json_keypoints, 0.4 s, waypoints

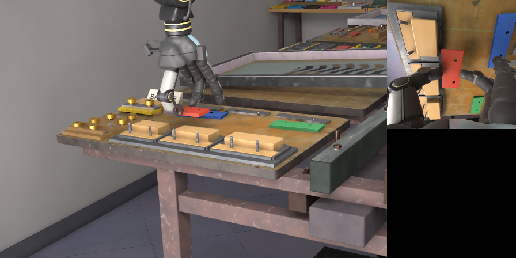R 599 131 57, 4 4 -100, 74 67 6, 36, tips 0 -31 158, 30 100 174, 0 28 160, -30 100 174. Base. Camera 295 -1281 431, 21 94 -28, 97 -24 -6
{"arm": {"points": [593.8, 125.3, 176.4, 578.7, 111.9, 54.9, 619.8, 149.3, 58.4], "thumb": [0.0, -30.9, 157.8], "index": [30.3, 100.4, 174.1], "middle": [0.0, 28.0, 160.0], "ring": [-30.3, 100.2, 173.8]}, "base": [0.0, 0.0, 0.000]}

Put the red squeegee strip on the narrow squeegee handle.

{"arm": {"points": [503.0, 107.6, 177.2, 492.2, 98.9, 56.2, 522.4, 126.3, 58.5], "thumb": [0.0, -27.7, 156.5], "index": [30.3, 101.5, 173.1], "middle": [0.0, 23.2, 158.0], "ring": [-30.3, 100.5, 173.7]}, "base": [0.1, 0.0, 0.000]}
